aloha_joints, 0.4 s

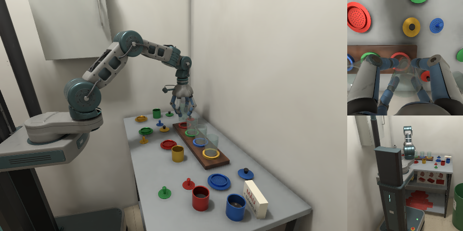R joints 9 -35 43 75 0 62 -28, 651 183 103, 0 0 -100, 59 81 0, 49, tips 0 -33 157, 33 0 157, 0 34 157, -34 0 157. Torso joints 587. Camera 453 -749 486, 14 91 -39, 99 -17 -3
[0.156, -0.611, 0.748, 1.305, -0.001, 1.089, -0.480, 0.30, 0.000, -0.033, 0.157, 0.033, 0.000, 0.157, 0.000, 0.034, 0.157, -0.034, 0.000, 0.157, 0.587]

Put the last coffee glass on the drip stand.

[0.177, -0.603, 0.772, 1.316, 0.004, 1.055, -0.513, 0.21, 0.000, -0.026, 0.154, 0.018, 0.000, 0.152, 0.000, 0.020, 0.152, -0.018, 0.000, 0.152, 0.587]
